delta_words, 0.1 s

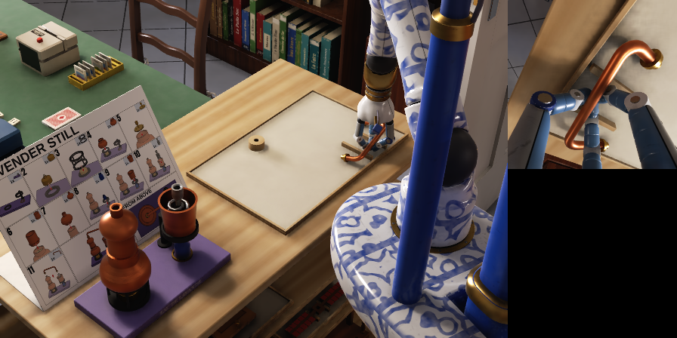R 284 1198 1568, 0 100 0, -82 -1 58, 0, tips 0 -8 143, 5 2 141, -6 2 142. Base. Camera 1221, 0 63 78, 100 0 0

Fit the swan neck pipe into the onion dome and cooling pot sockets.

R left 1 up 5 away 1 cw 1t500504499i493497497m507497497 B500500500
